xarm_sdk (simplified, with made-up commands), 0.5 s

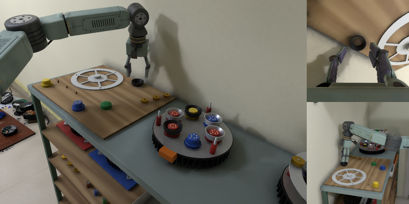R 846 129 70, 17 11 -98, -55 84 0, 65. Base. Camera 208 -468 433, 68 53 -50, 64 -76 7
arm.set_servo_cartesian([845.5, 128.9, 69.8, 179.7, 11.6, -146.8])
arm.set_gripper_position(458)
base.move(0.0, 0.0, 0.0)

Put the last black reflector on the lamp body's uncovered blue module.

arm.set_servo_cartesian([845.0, 128.6, 36.0, 179.7, 11.6, -146.7])
base.move(-0.1, 0.1, 0.0)
